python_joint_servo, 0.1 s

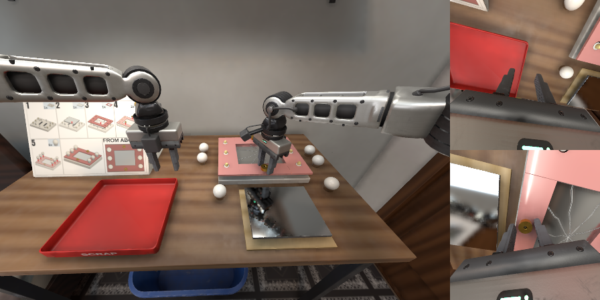R joints 103 19 -109 75 -74 79 -70, 520 -89 837, 0 0 -100, 84 54 0, 38. L joints 122 46 -117 108 110 -81 63, 420 200 902, 0 0 -100, 13 -99 0, 42. Torso joints 287. Base. Head 6 36. Camera 127 9 1176, 81 8 -58, 10 -100 0
right.servo_j([1.789, 0.336, -1.907, 1.313, -1.297, 1.375, -1.222])
right.gripper.move(0.038)
left.servo_j([2.124, 0.803, -2.036, 1.883, 1.915, -1.414, 1.096])
left.gripper.move(0.042)
torso.move(0.287)
base.move(0.000, 0.000, 0.000)
head.move(0.100, 0.620)

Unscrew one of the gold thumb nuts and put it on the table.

right.servo_j([1.805, 0.332, -1.932, 1.315, -1.277, 1.359, -0.737])
